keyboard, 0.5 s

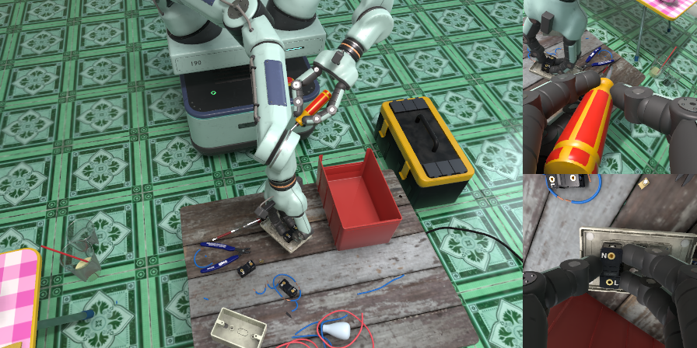R 67 904 516, 15 98 -13, -63 19 75, 15, tips 0 -18 176, 15 19 178, -15 19 178. L 94 726 743, -61 51 -60, -78 -28 55, 5, tips 0 10 172, 15 -18 177, -15 -16 181. Camera 999, -1 79 61, 100 1 0

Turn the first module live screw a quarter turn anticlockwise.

R> a37 r23 w26 k3 e4 l11 x15 index 0 -1 -1 middle 0 -1 0 L> a10 f7 s7 x5
